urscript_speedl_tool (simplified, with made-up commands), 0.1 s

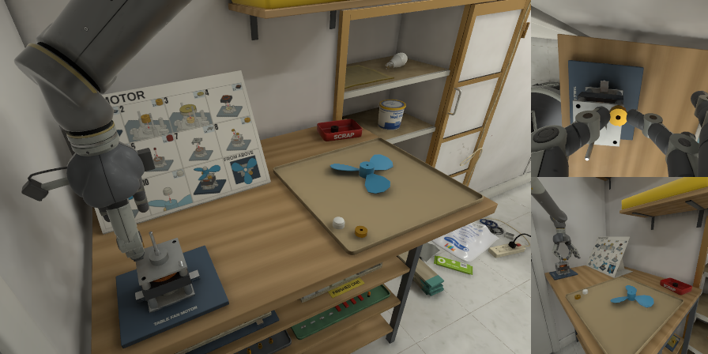R -242 370 394, 0 100 -1, -46 1 89, 20, tips 0 -24 175, 30 98 175, 0 19 178, -30 95 176. Base. Camera 488, -3 55 84, 100 5 0

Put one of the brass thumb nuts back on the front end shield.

speedl(in_tool([0.000, 0.001, 0.006, 0.00, 0.00, 0.00]), a=5)
rq_move(247)
set_thumb([0.000, 0.000, 0.000])
set_index([0.000, 0.000, 0.000])
set_middle([0.000, 0.000, 0.000])
set_ring([0.000, 0.000, 0.000])
set_base([0.000, 0.000, 0.00])
